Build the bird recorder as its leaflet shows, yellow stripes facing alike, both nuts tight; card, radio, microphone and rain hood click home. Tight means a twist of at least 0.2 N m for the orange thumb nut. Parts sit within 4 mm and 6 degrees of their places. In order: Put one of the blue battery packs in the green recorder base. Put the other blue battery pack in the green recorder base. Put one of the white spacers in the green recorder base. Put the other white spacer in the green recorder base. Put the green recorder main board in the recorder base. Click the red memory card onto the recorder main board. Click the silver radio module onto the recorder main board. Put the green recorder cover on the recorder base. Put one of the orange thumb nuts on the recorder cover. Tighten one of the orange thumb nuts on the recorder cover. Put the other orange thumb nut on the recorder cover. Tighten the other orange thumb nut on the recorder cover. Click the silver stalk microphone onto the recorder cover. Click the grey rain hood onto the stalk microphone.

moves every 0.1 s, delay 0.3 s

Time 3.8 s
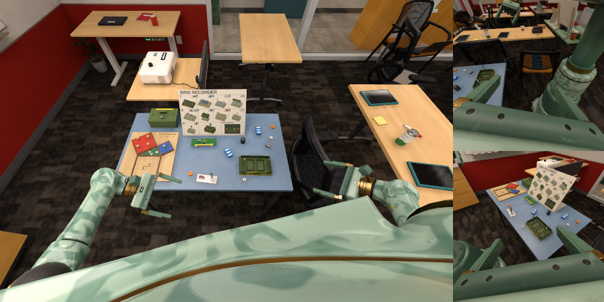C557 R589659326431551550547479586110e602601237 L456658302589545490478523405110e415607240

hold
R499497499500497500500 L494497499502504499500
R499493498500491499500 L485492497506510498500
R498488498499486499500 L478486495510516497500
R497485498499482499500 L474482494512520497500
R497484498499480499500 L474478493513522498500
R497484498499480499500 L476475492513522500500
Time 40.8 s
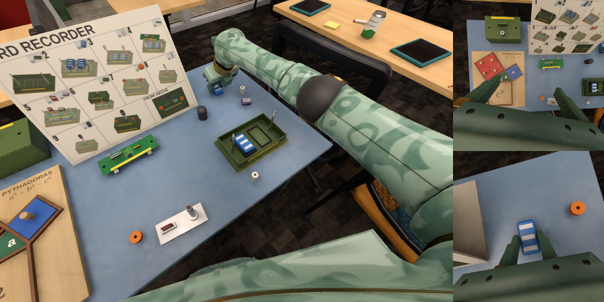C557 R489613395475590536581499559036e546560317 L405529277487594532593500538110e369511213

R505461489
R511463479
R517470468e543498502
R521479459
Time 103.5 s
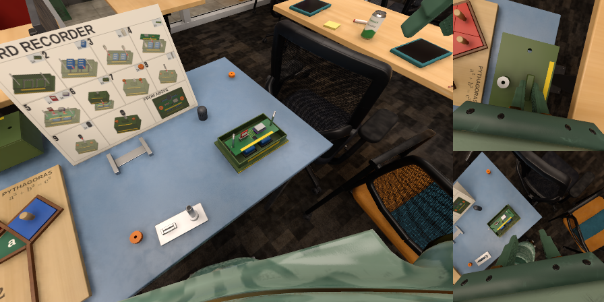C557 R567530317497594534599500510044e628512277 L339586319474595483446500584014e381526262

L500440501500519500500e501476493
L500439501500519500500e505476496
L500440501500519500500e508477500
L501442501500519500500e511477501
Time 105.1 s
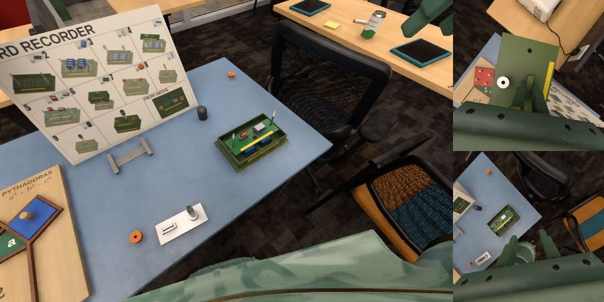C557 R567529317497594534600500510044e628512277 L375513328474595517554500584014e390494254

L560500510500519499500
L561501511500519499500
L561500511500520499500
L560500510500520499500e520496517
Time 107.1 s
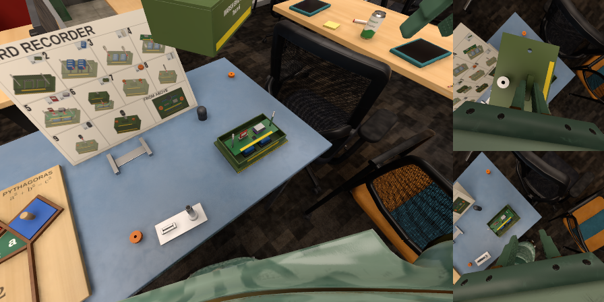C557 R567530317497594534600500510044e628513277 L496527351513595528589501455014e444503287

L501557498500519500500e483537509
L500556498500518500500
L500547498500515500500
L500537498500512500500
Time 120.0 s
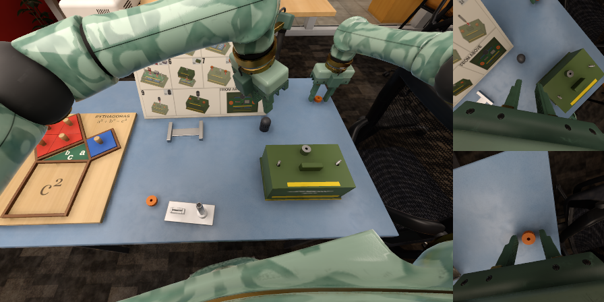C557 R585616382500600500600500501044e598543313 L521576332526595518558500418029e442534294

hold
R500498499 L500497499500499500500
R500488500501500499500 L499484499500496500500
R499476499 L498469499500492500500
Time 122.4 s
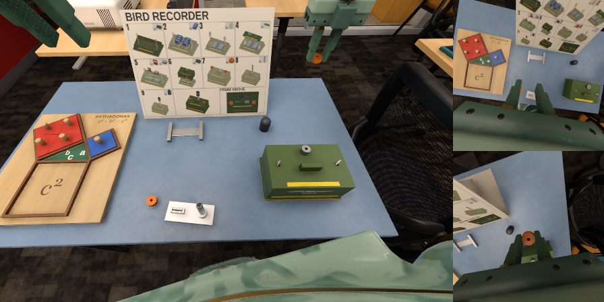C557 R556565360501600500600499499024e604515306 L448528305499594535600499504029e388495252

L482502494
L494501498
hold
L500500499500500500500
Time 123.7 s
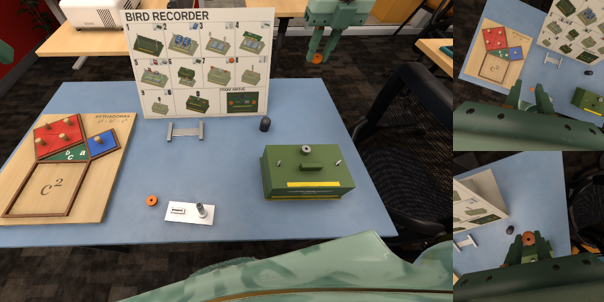C557 R556565360501600500600499499024e604515307 L433529300494594534598500518029e380498242

B458492463
B451490455
R500499499 B449490454
B453491458
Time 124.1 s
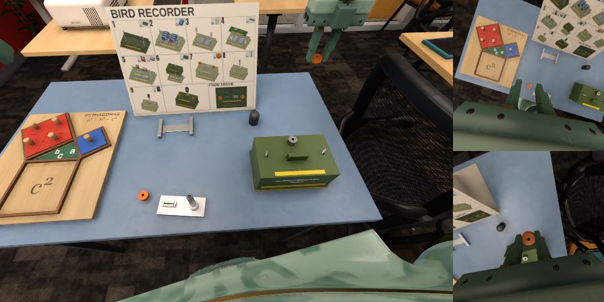C557 R556565360501600500600499499024e604515306 L433529300494594534598500518029e380498241

B462493467
B477495480
hold
hold
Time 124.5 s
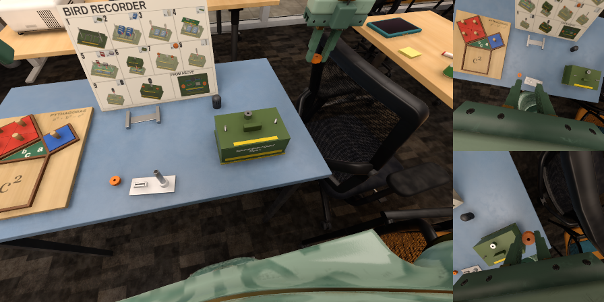C557 R556565360500600501600500499024e603516307 L433529300494594534598500518029e379498242

hold
hold
hold
hold
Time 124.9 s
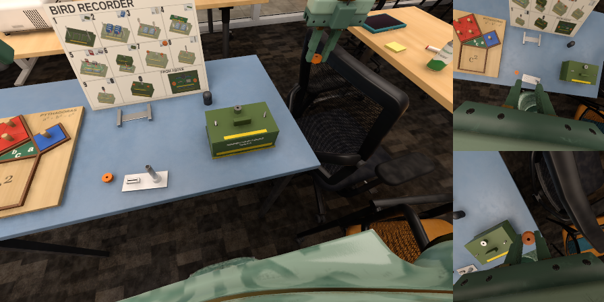C557 R556565360501600500600499499024e604515306 L433529300494594534598500518029e380498241

hold
hold
hold
hold
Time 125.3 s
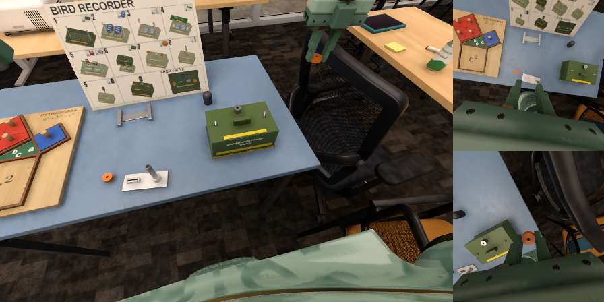C557 R556565360501600500600499499024e604515306 L433529300494594534598500518029e380498241

R491509492
R481519484
R474525477
R471528474500501501500
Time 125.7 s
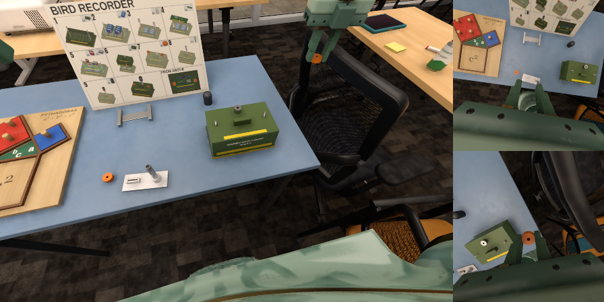C557 R555566359501600500600499499024e604516307 L433529300494594534598500518029e380498242

R468531473
R469531474
R474525477
R480519482
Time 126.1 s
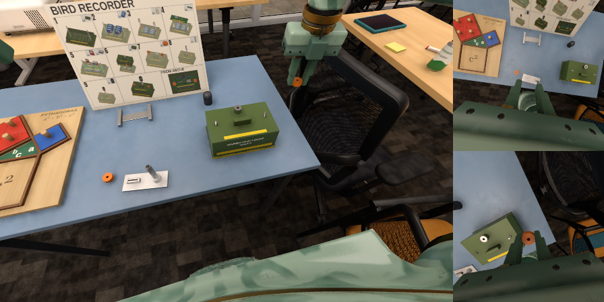C557 R540581347501600501600499498024e602520309 L433529300494594534598500518029e380498242

R490510490
hold
R500499500500501501500
hold
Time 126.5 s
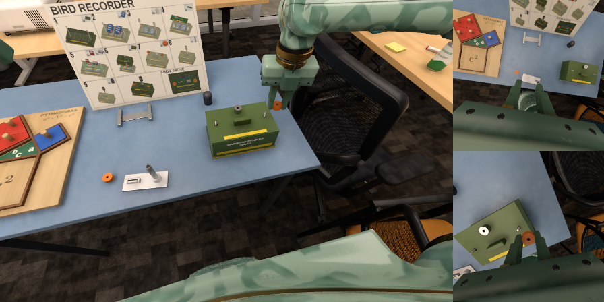C557 R534588341501600501600499498024e599523312 L433529300494594534598500518029e380498242

R499500500500500500500
R492503504
R485506509499500500500e483499509
R487507508
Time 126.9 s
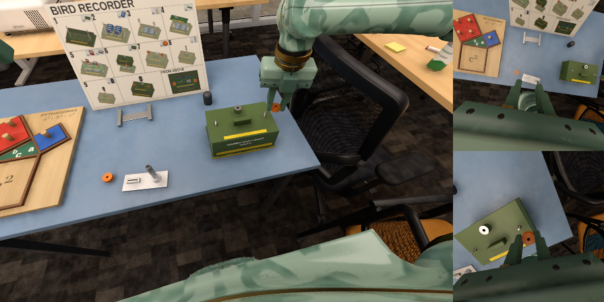C557 R533588341500600501600500498024e599523312 L433529300494594534598500518029e380498242

R493506504
R499504501
hold
R500500499
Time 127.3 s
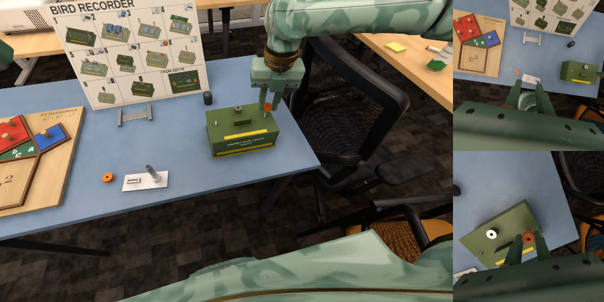C557 R529591344500600499600500497024e593523315 L433529300494594534598500518029e380498241

hold
R500499499
hold
hold
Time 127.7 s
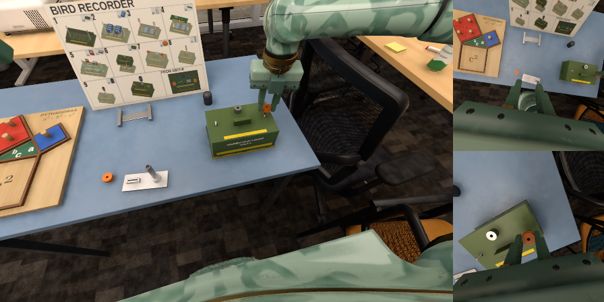C557 R528591344500600500600500498024e593524315 L433529300494594534598500518029e380498242

R501499499
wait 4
R500500500
R500502500
R500503499
R500503499
R500504499
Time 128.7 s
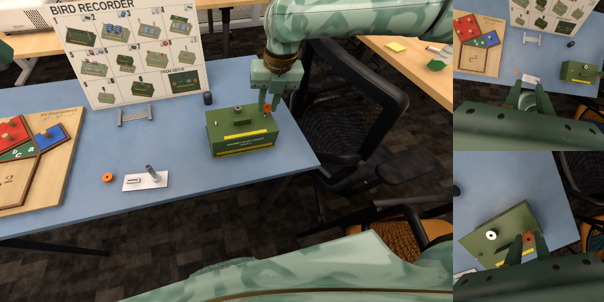C557 R529591344500600500600500497024e593524315 L433529300494594534598500518029e380498242

R500504500
R500504500
R500504499
R501504499
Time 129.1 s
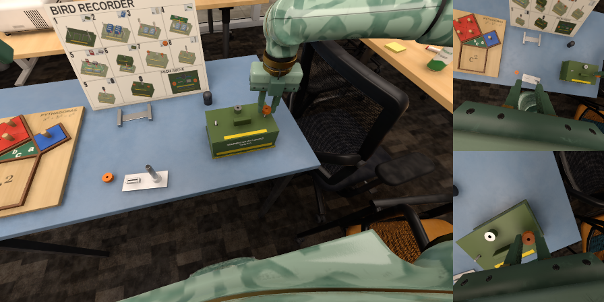C557 R529593343500600499600500498024e593525315 L433529300494594534598500518029e380498242

R501504500
R500504500
hold
R501501500
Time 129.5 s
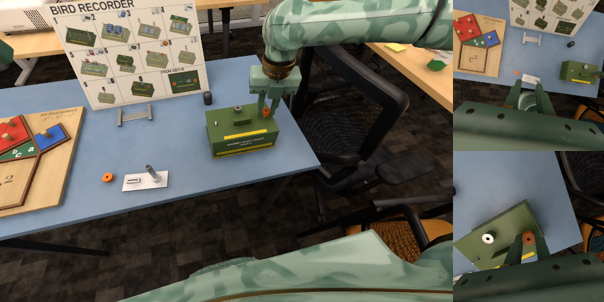C557 R529595343500600500600500498024e594526315 L433529300494594534598500518029e380498242

hold
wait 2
R501501500500524500500
R501501499500549500500
R501501499500558499500
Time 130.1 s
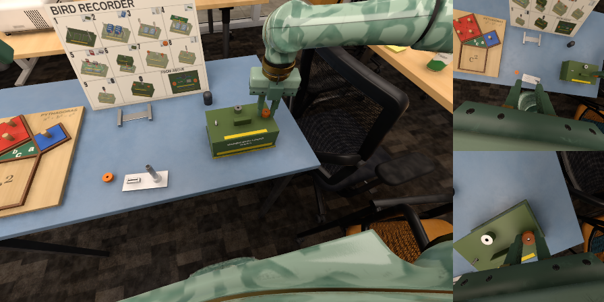C557 R529596344500600499600500497024e593526315 L433529300494594534598500518029e380498242

R501501499500558499500e494485500
R501501499500558499500
R501501499500559499500
R501501499499559499500e493484499
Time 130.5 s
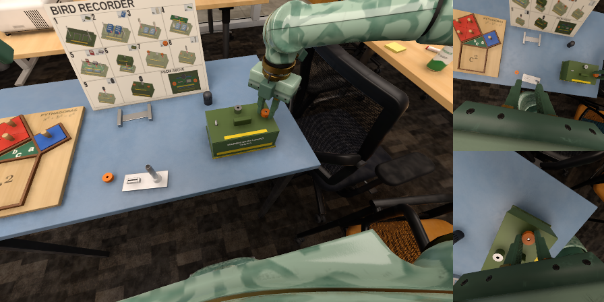C557 R529596343500600500568500427024e592521315 L433529300494594534598500518029e380498242

R501501499499559500500
R501501499499558499500e497492499
R501501499499558499500e500500500
R500501499499559500500e500500500
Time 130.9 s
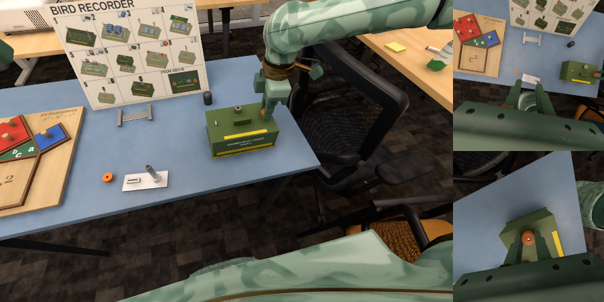C557 R529596344500600500485500401024e590515314 L433529300494594534598500518029e380498242

R500501499500558500500e500500500
R500501499500558500500e500500500
R500501499499554500500e501501500
R500501499499533500500
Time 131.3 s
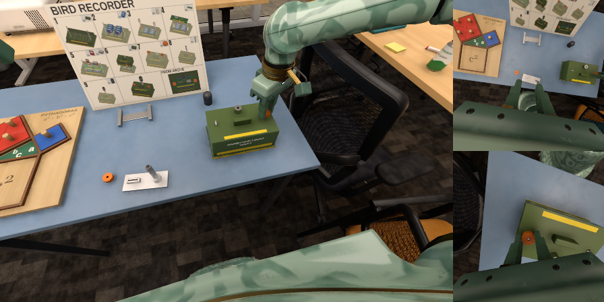C557 R529596343500600500409500458024e589514314 L433529300494594534598500518029e380498242

R500501499500511500500
hold
hold
R500500499500475500512
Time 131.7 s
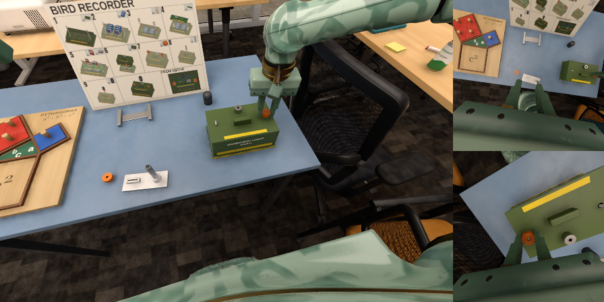C557 R529596343500600500400500498024e589514314 L433529300494594534598500518029e380498242

R500499499500451500500
R500498499500443500500
R500498499500442500500
R500499499500442501500
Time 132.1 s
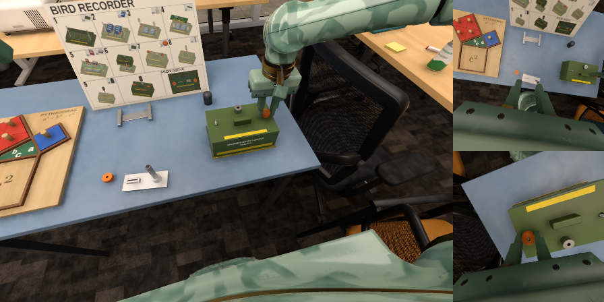C557 R529596343500600500407500464024e590516314 L433529300494594534598500518029e380498241

R500499499500442500500
R501500500500442500500e504511500
R500500500500443500500
R500499500500443500500
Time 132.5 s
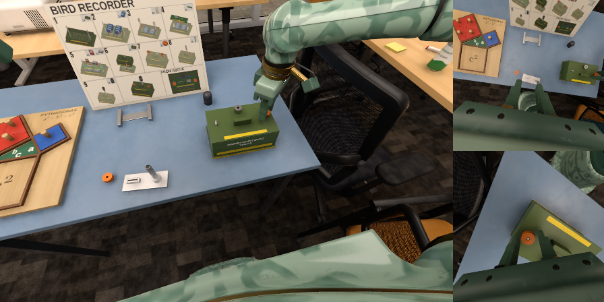C557 R529596343500600500468500405036e593523315 L433529300494594534598500518029e380498242

R500500499500442500500
R500500500500443501500
R500500500501442501500
R501500499501442500500
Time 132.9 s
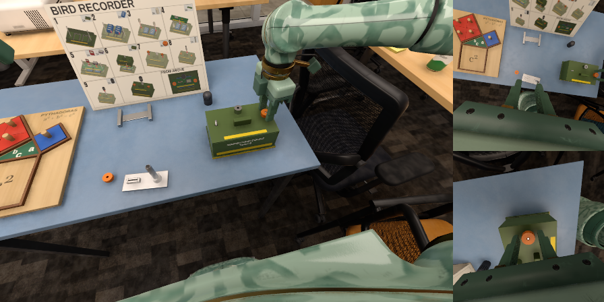C557 R529596343500600499552499415036e594529315 L433529300494594534598500518029e380498242

R500500499500442500500e501509500
R499499500500444501500
R500499500500444501500
R501500499500443500500
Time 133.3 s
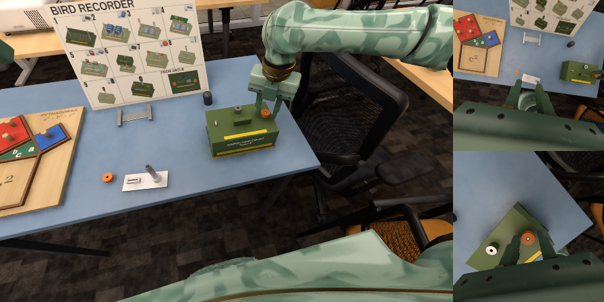C557 R529596343500600500599500486036e595534315 L433529300494594534598500518029e380498242

R500500499501442500500
R499500499501444501500
R500500500500443501500
R500500500500442500500
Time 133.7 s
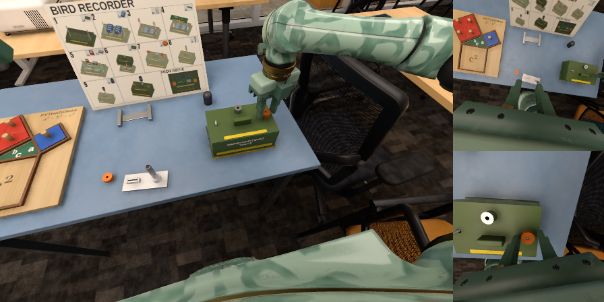C557 R529596343500600500575500566036e595540315 L433529300494594534598500518029e380498242

R500499499500446500500
R500499499500466500500
hold
hold
